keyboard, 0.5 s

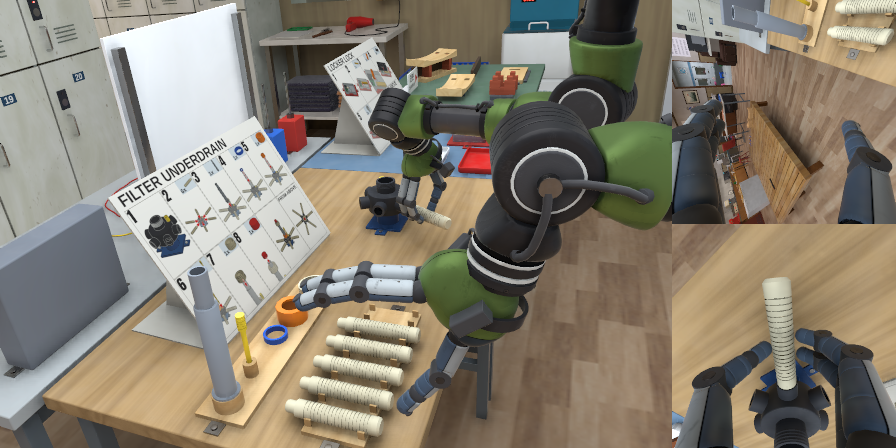R 130 525 1055, 0 100 0, -78 0 -62, 26, tips 0 -22 144, 12 21 146, -12 21 146. L -8 344 418, -81 56 17, 55 83 -12, 126, tips 0 75 145, 12 -74 147, -12 -74 147. Base. Camera 590, -4 45 89, 100 10 0

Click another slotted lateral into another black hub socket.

R> a9 r32 s23 q1 j1 z3 thumb 0 -1 1 index 0 2 0 middle 0 3 0
